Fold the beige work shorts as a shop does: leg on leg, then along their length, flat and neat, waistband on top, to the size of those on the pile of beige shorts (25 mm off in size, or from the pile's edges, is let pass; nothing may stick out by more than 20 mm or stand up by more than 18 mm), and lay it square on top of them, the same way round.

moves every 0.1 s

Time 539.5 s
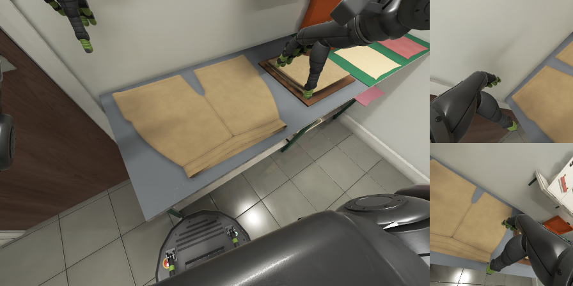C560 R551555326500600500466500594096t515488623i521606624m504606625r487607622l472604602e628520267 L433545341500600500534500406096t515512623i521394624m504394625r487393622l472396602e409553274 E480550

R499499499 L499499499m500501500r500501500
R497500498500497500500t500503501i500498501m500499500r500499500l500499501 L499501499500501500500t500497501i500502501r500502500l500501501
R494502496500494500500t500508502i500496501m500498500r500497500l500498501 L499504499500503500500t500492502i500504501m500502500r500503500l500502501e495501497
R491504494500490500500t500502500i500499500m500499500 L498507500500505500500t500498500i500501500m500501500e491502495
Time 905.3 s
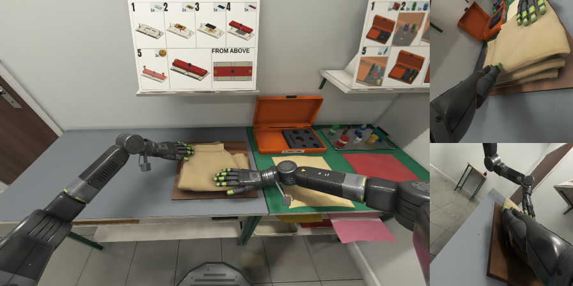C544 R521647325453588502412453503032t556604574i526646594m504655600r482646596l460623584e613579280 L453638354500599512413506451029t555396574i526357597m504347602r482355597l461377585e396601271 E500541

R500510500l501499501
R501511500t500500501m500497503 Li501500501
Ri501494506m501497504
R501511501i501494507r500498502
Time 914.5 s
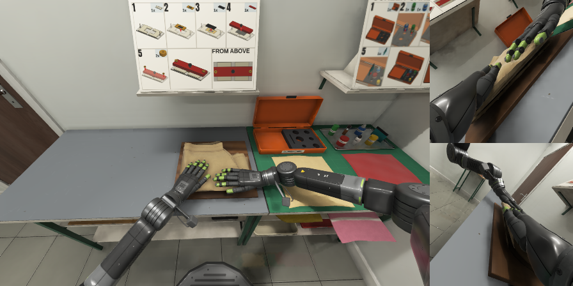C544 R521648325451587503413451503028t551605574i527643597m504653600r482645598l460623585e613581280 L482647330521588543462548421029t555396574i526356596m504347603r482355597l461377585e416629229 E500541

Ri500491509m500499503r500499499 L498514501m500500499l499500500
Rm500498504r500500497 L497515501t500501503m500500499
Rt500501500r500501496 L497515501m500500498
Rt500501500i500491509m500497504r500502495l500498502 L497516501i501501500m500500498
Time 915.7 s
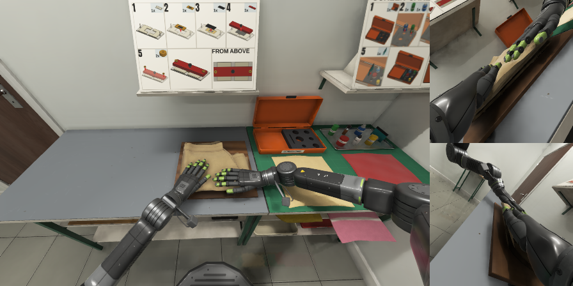C544 R521648326451587502413451503029t552605574i527644597m504653601r482646596l460623585e613581280 L482647330522587543463549421031t556396574i527356596m505343597r482355597l460377585e416629229 E500541

Rt499500501 Li500502502m500504505r501501501
Rt498501500i500490510r500498503l500497503
Rt498501500 L496517501i501501502
Rt499500500m500496505r500497503
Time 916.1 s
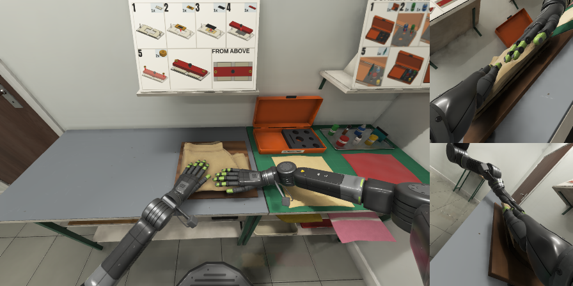C544 R521648326451587502413451503028t551605574i527644597m504653602r482646597l460623585e613581280 L482647330522587544463549421030t556396574i527356597m505346601r482355598l460377585e416629229 E500541

L496515501t499502504
L497510501m499501501
Rt499500500r500497503 L497503501m499501502
L497496501t499502504
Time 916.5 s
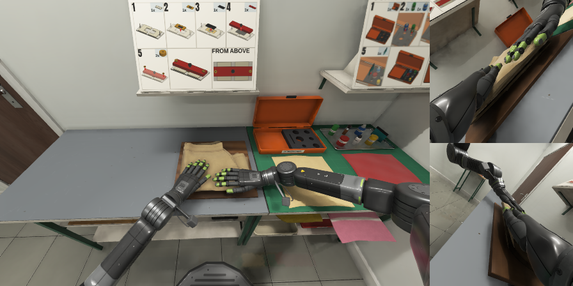C544 R521648325451587502413451503028t550605574i527644597m504654602r482645597l460623585e613581280 L482646330521588542462547421030t556397576i527357598m504347602r483355598l460378585e416629229 E500541

Rt499501500m501495505 L498490502i500501501
L499485502m501500500
Rr500497504l500498503 L499482502t499500500i499500499m500500499l500500499
Rt501499500i500490510 L499484501500501500500t499499499i500499498r500500499
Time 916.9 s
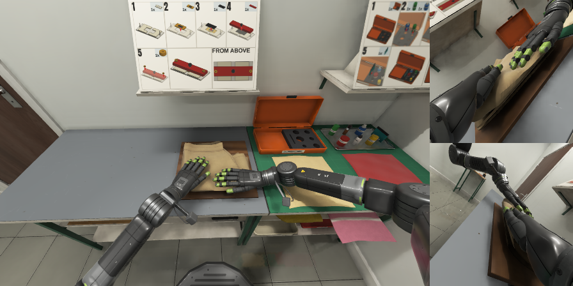C544 R521648325451587502413451503028t550606574i527643597m504653602r482645597l460623585e613581279 L482640330520588542461547420030t555398578i527358598m504347602r483355598l461378585e415628231 E500541

R502509499 L500488502499502500500t500498497
R502504499 L499491505499505500500i500499499l499500500
R501499499t499500500 L497492510499507501500t500499498l500500501
R501494500t501500500 L494494515499508501500t502500499
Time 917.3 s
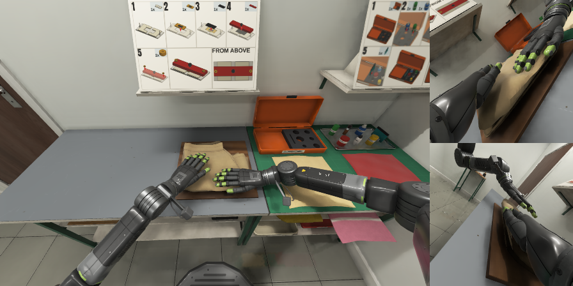C544 R521646324452588502412452503026t551605574i527641600m505651604r482644599l460621587e614580279 L481637332522589540455545423029t555396575i527357597m504347602r483355597l460378585e411626236 E500541

R501489500t503500500i500492507m500497503 L493495519499509500500t501500499
R501486500t504499500i500495505m500499502r500499501l501500500 L492495523499509500500t500500499
R499485500i500498502m500502499r500501498l500502498 L491495527499509500500l500499499
R498484499t502499500i500501499m500503497r500502497 L490495529499509501500
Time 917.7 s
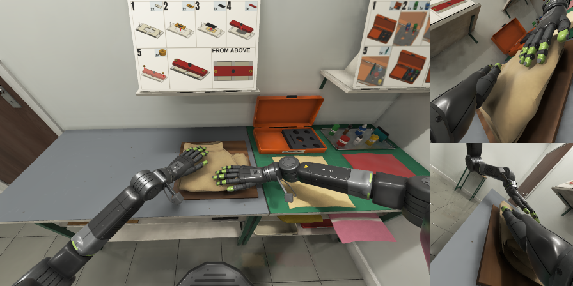C544 R521641324454589501411454503024t554604574i527636605m505651605r482643600l460622586e615575279 L478635341526590535446544428029t555396574i527357597m504347602r483355597l460377585e402618248 E500541

R495484499500500499500t501500500i500504496m500503497 L490496530499509501500
R488486499500501498500i500507493m500500499l500501498 L492497529500509500500
R481489498499501497500i500506494m499500500 L494498527500509500500
R477491498499501497500i500504496m500500499 L496499524499509500500
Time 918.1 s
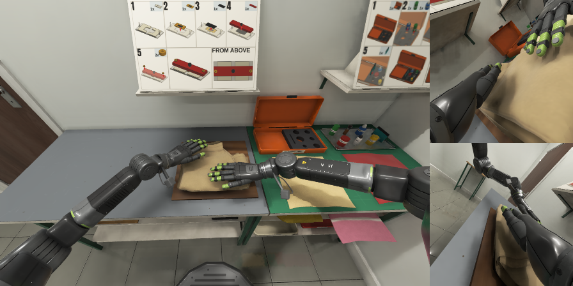C544 R516636324457590501410457505027t555604574i527643598m504650607r482644598l461622587e614571282 L475634353529590531436543436029t555396574i527357597m504347602r483355597l460377585e397609261 E500541

R476495498500501498500m500499500 L498499522499509500500
R477498498l499502498 L500500519500509499500
R478500498500501500500m500505494 L501501517500508499500
R478500498500502500500i500500499 L501502515500508499500
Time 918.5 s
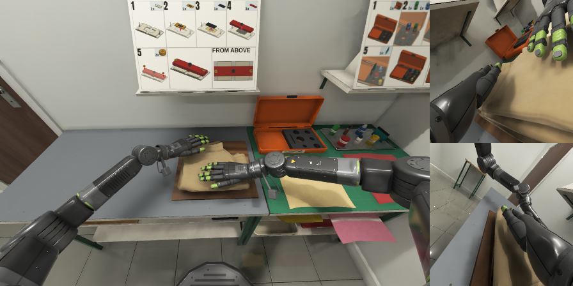C544 R507636323458591502410458506027t555604574i527644597m504649608r482644598l460623585e609569287 L475635360533591526429543443029t555396574i527357597m504347602r483355597l460377585e399603269 E500541

R479501499l500501498 L501503514500508500500
R479501499501501501500i499500500 L501504514500508500500
R480502499501501501500m500499500l500499500 L501505514500507500500
R481502498i500500501l500499501 L501505512500507500500
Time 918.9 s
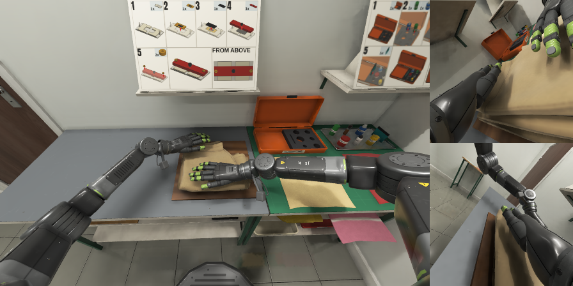C544 R498636323457590503410457507027t555604574i526644597m504649608r482644598l460623585e604570291 L476637366536590522424543451029t555396574i527357597m504347602r483355597l460377585e405603275 E500541

R482502498500502500500m500503496 L501504511500507500500
R483502499m500506493 L501505510500506500500
R484503499 L501505509501505499500
R485503499 L501505507500505499500
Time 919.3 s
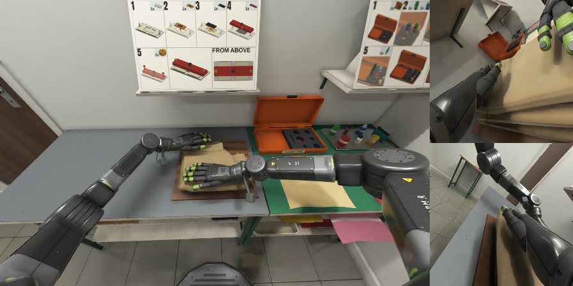C544 R491638323457590503410457509028t555604574i527644597m504651606r482644598l460623585e599571294 L476639370539590520420544458029t555396574i527357597m504347602r483355597l460377585e411602280 E500541

R488503499500501500500 L501503506500504500500
R494501499m500499500 L501501503
R498500499
Rm500499500
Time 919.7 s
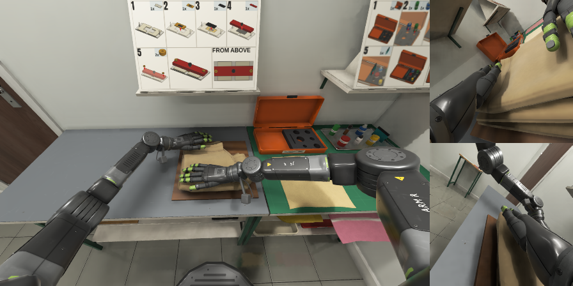C544 R489639323458590504410457510026t555604574i527644597m504647609r482644598l460623585e596571296 L476640371539590518419543460029t555396574i527357597m504347602r483355597l460377585e414602282 E500541

Rm500505493
hold
hold
hold
R501498498 L500498498
